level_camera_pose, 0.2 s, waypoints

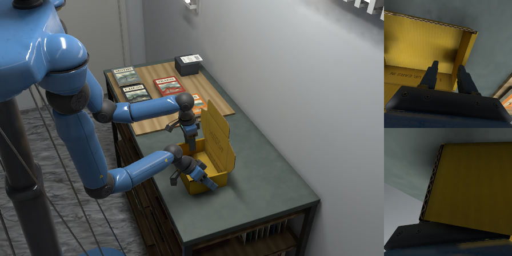R 87 1158 1202, 67 74 4, -35 27 89, 32. L 2 1104 1391, 10 99 5, -35 -1 94, 44. Base. Camera 1189, 0 59 81, 100 -1 0
R522789551567574504465527589032 L501776598510599505465499594044 B500500500

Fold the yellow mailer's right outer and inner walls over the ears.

R522793550568573502466529590043 L501778598509599504465500594043
